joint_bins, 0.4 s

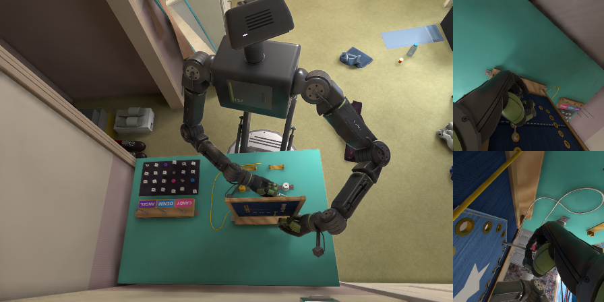R joints 25 12 -59 98 64 -41 149, 374 193 132, 16 96 23, -8 25 -97, 0, tips 16 36 106, 19 50 108, 7 45 63, -10 43 56, -22 42 51. L joints 35 52 -34 93 94 -76 105, 481 203 165, 0 -97 -24, -19 -24 95, 6, tips 18 -32 107, 18 -62 108, 6 -43 74, -10 -40 66, -22 -39 60. Torso joints 437. Base. Camera 642 204 1206, -35 -25 -91, -30 94 -14

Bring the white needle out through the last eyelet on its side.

125 119 135 119 105 139 139 0 128 128 128 128 128 128 128 128 128 128 128 128 128 128 128 128 128 128 128 128 128 128 15 128 128 128 128 128 128 128 128 128 128 128 128 128 128 128 128 128 128 128
